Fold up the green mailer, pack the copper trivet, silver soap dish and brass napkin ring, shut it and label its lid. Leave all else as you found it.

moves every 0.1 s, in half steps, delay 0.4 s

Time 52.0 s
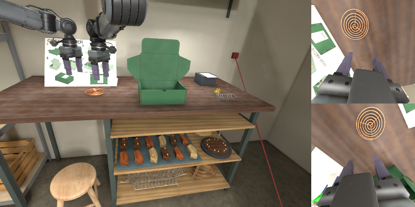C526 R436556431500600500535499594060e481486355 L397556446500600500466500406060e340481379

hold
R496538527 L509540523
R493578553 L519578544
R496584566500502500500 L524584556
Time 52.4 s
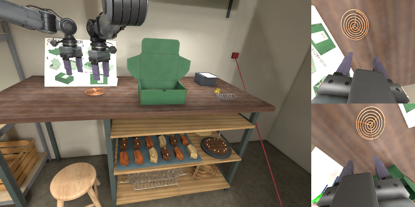C526 R437556431500600500534499594060e481486355 L397556446500600500466500406060e340481379

R494572552 L520574546500502500500
R496544527 L511546522
R498514510 L504514507
hold
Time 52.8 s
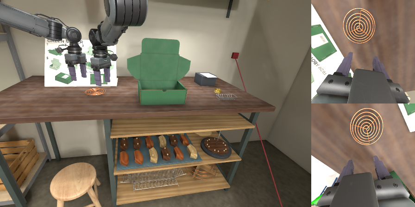C526 R436570441500600500535500594060e479486367 L400569454500600500466500406060e345484389

hold
hold
hold
L501500502
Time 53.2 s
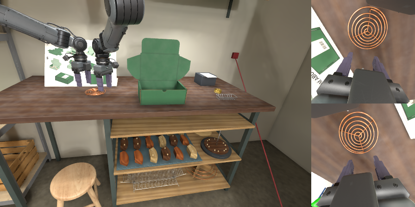C526 R435575444500600500535500594060e477485373 L402575456500600499465499406060e347485394

L503500503
L503498503
hold
hold
R500504500 L500504500
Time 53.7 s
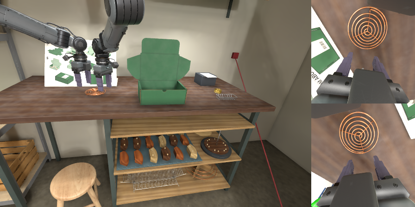C526 R435575444500600500535500594060e477485373 L402575457500600499465499406060e347485394

R500520500 L500522497503500500500
R500538500 L502540496
R497540500 L502542496
R494532502 L505534496
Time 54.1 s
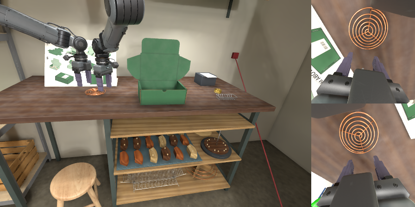C526 R435575444500600500535500594060e477485373 L402575457500600499465499406060e348485394

R491518505 L509518495
R488506505 L512506495
R487500503 L513500494
R488494502 L513494494
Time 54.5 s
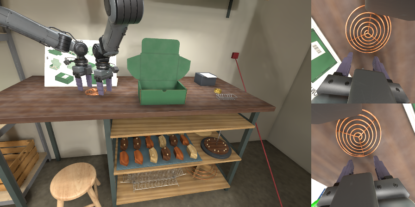C526 R435582444500600500535500594060e476485376 L402582456500600501465501406060e348486397

R490466503 L509464495
R490432501 L509432495
R492418491 L511420485
R496418480 L513422476
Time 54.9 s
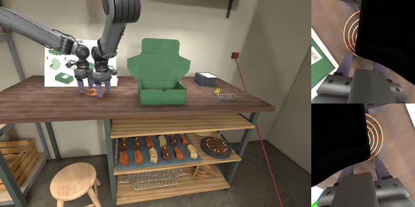C526 R433584445500600500535500594060e474484379 L405584455500600501465501406060e349486398

R498426467 L514426461
R499434462 L516434455
R499450464 L515452459
R496468477 L514470470
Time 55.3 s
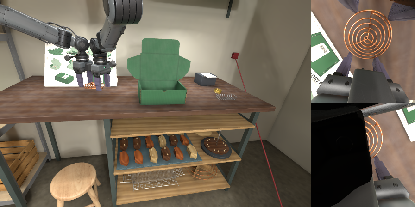C526 R433573444501600500535500594061e476485373 L405573454499600501465500406061e346485394

R495484491 L511484485
hold
hold
L507498496
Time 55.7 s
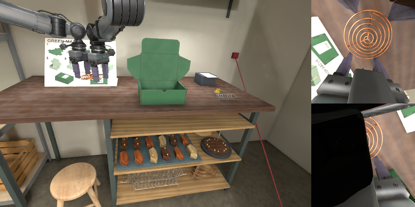C526 R434559435501600500535500594061e479487360 L407559445499600501465500406061e340483388

R491496502 B500499500
B500495503
B501488508
B502479513
B504471518
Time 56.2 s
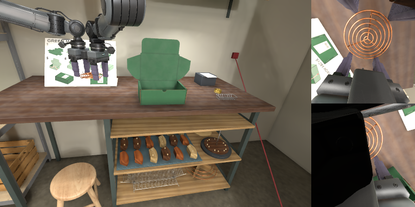C526 R435558434501600499535500594061e479487359 L407558445499600501465500406061e340483387

B505463523
B505456527
B506449531
B507444535
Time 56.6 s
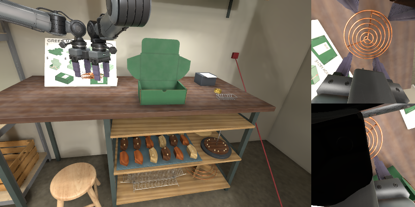C526 R437558433501600499533500594061e484487359 L409558443499600501467500405061e344483384

B507439537
B508436539
B509433541
B509432542
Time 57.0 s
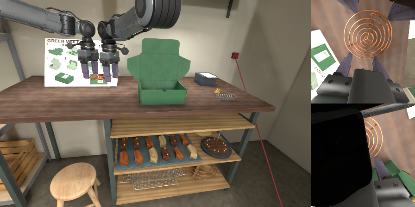C526 R453558430501600499524500597061e510487362 L425558437499600501476500403061e368483371

B509432543
B509433543
B509435541
B508437538
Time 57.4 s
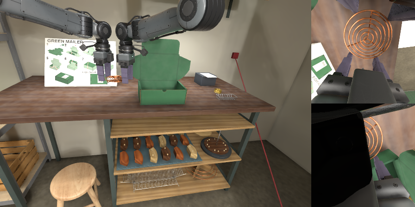C526 R472558429502600500514500599061e532487366 L442558433499600501487500401061e390483362

B507441536
B507446534
B506452530
B505459526
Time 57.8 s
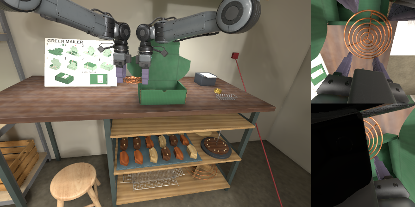C526 R493558430502600500501500600061e561487375 L464558430499600500500500400061e420483353

B504466521
B503474516
B501482511
B500491506
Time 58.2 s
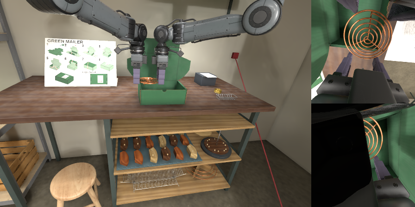C526 R511558433502600500490500600061e584487385 L481558430499600500510501401061e446483349

hold
hold
hold
hold
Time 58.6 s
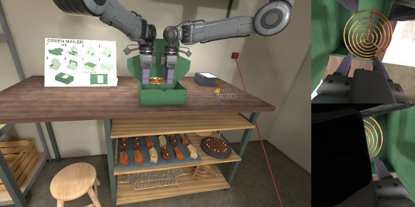C526 R519558435502600500485500599061e595487391 L490558430499600500516501401061e459483347

hold
hold
R488498531 L504498534
R483504560 L502504561
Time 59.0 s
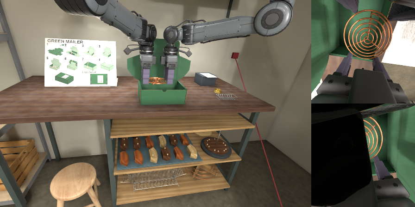C526 R519558435501600500485500599061e595487391 L490558430498600500516500401061e460483347

R485526558 L501528559
R487552529 L504556530
R491570506 L507570507
R491572504501498504500 L507572505
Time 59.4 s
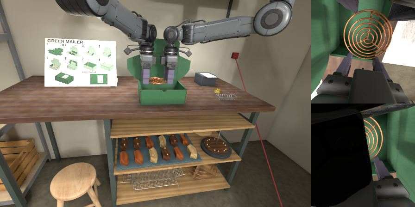C526 R519558436502600500485500599061e594487392 L490558432499600500516500401061e461483349

R491560504 L507564505502500498500
R492548500 L508552500
R491534498 L508534500
R492522500 L509522502
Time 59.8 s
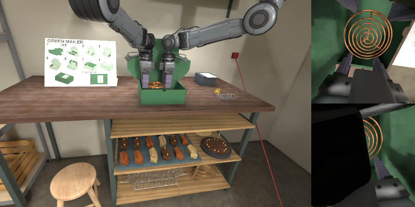C526 R518568445501600500485501599061e589486400 L489568440499600500516500401061e463485358

R492516500 L509518502
R492514500500500502505 L506516501500500498505
R496508499 L502508500
R500500502500500502509 L498502500502500498509
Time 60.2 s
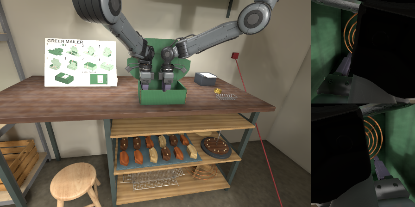C526 R518580445501600500484500599061e587485404 L489580440499600500516500401061e463486363

R504500501 L498500500
L496500501
R502500500
hold
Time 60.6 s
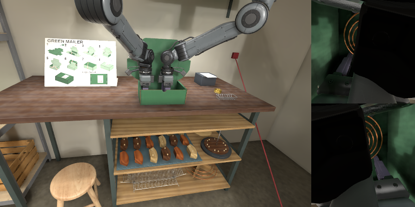C526 R518583445501600500484500599060e585485405 L489583440499600500517500401060e463486364

hold
hold
hold
hold
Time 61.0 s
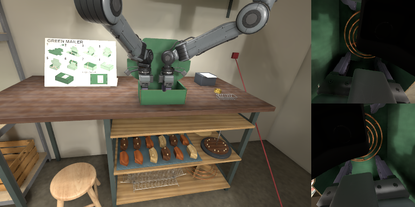C526 R519583445500600500484500599070e586485405 L488583440500600501517501401070e463486364

R500452498 L500480498
R501406496 L500460498
R509392496 L499456496
R520396498500500500506 L500458498
R551418502 L500456498
R584446504 L502456498498500502500
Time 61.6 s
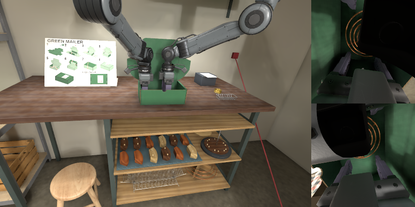C526 R519573445500600500484500599070e590486401 L488579440500600501516501401070e463486362

R605474504500502498500 L501458496499498504500
R611492507 L499458496499498506466
R614502509 L495456493499498506500
R612506509500502500500 L492458491499498506500
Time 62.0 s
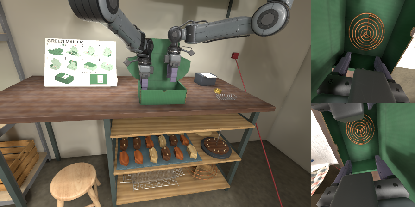C526 R526556445499600501484499599070e594486392 L488570440500600501517501401070e463485358

R610514509 L485464487499498506500
R606522512 L480468481499498504500
R605530516500502498500 L475476474
R603536517 L472482473
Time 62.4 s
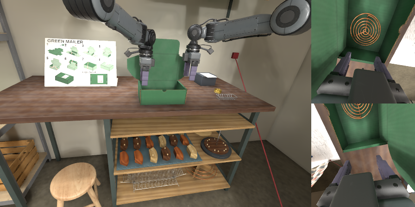C526 R554554447500600500486499599076e604485376 L487560438495600500518501402059e459485355

R603538515500502500500 L470490471500500498500
R603538515500502500500e525496503 L468494472499502496500
R603538517e529496511 L470496471501502494500
R599538518500502500500e534494518 L468498474501502494500
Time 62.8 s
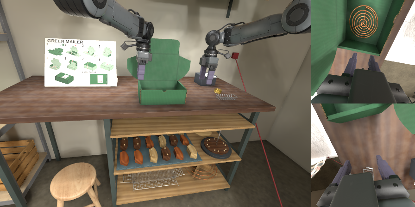C526 R577561450500600500487500599076e608483373 L482554433493600499519501402036e457483349

R593534517e537492521 L471498475501504494500
R580530513e532494518 L475498478501504494500
R546516507502502500500 L485500487
L495500497
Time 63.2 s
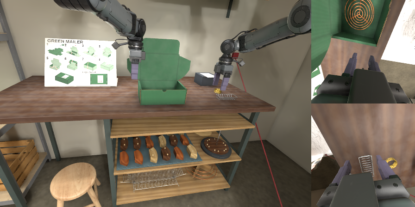C526 R597568453500600500488500599076e613483374 L476553427497600500518500402036e461481341

hold
hold
R496520501498500498491
R492540502
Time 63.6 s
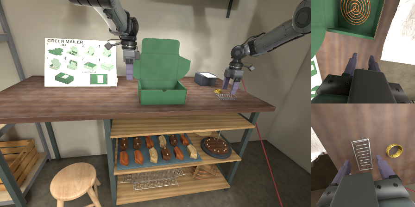C526 R611573455500600501489499599076e619482378 L472553424500600500516500401036e469479335

R494542503
R500534500
R502518500
hold
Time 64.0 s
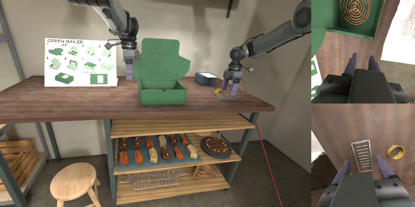C526 R609578455500600500489500599069e620482380 L472553424500600500516500401036e468479335

hold
R500500500500498500480
hold
hold
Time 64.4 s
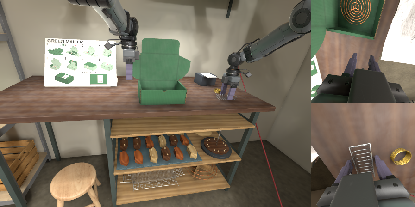C526 R609582455500600500489500599067e620482382 L472553424500600500516500401036e468479336

hold
hold
hold
hold
hold
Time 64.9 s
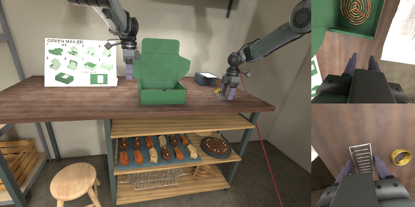C526 R609582455500600500488500599057e621481382 L472553424500600500516500401036e468479336

R488454500500506500500
R475414499500512500500
R462420493500524498500
R449442489500534498500
R437462488500538500500
R430474487500538500500
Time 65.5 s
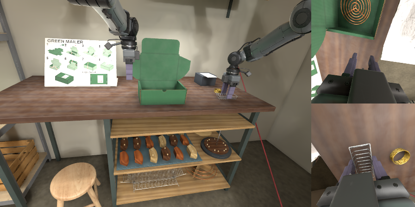C526 R608578456500600500490500599052e620482380 L472553424500600500516500401036e468479336

R428478487500538500500
R429480489500538500500
R428482487500538500500
R426482488500538500500
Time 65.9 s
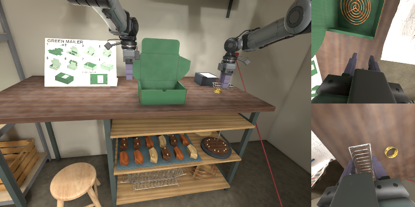C526 R596564453501600500516500599052e607483371 L471553424500600500516500401036e468479336

R427484490500538500500
R427486492500538500500
R427488492500536500500
R425490492500536502500
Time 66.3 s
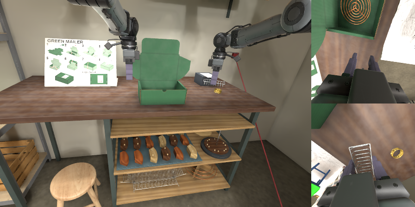C526 R582560451501600500541500591052e604483368 L472553424500600500516500401036e468479336

R426494494500538502500
R426498496500538500500
R426500496500538500500 L500500500
R424500496500538500500
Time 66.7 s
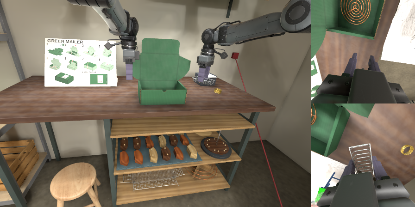C526 R566557449501600500565500576052e604484370 L472553424500600500516500401036e468479336

R424500496500538500500
R424500496500536500500
R424498496500536500500
R430498495500536500500
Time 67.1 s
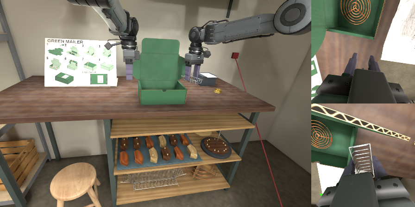C526 R549556447501600500584500553052e602485376 L472553424500600500516500401036e468479335

R455500499500522502500
R482500499500508502500
R498500500500502500500
hold
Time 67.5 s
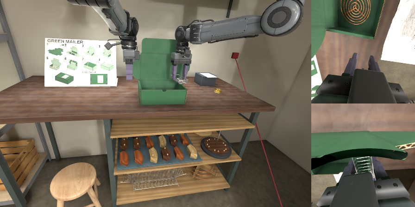C526 R532556447501600499596499527052e596486385 L472553424500600500516500401036e468479335

hold
hold
R498530500
R496560501
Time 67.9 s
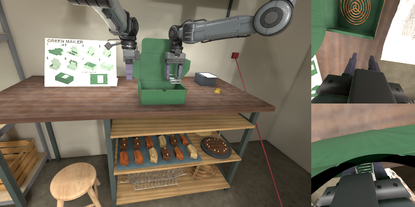C526 R526556446500600499599500517052e592487387 L472553424500600500516500401036e468479335

R498574500
R500576500
R500570500
R500558500
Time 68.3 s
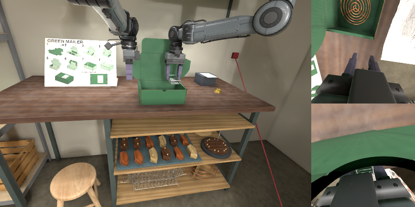C526 R526559446501600499599500517052e592487387 L472553424500600500516500401036e468479335

R500540500
R500524500500500500510
R500510500
R500502500
